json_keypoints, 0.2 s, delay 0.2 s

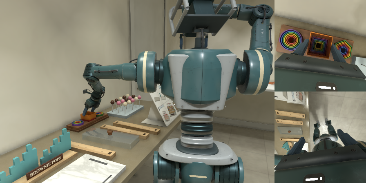R 288 2 501, 0 0 -100, 0 -100 0, 110. L 459 686 77, 17 50 -85, 95 -33 0, 75. Base. Camera -854 98 527, 96 17 -21, 17 -98 -2
{"right": {"points": [288.4, 2.3, 621.2, 288.4, 67.4, 501.3, 288.4, -62.6, 501.2]}, "left": {"points": [438.2, 626.2, 179.4, 503.4, 670.6, 77.3, 413.6, 701.6, 77.6]}, "base": [0.0, 0.0, 0.000]}

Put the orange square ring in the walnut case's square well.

{"left": {"points": [437.7, 626.7, 169.1, 501.1, 671.9, 67.0, 415.0, 701.6, 67.3]}, "base": [0.2, -0.1, 0.000]}
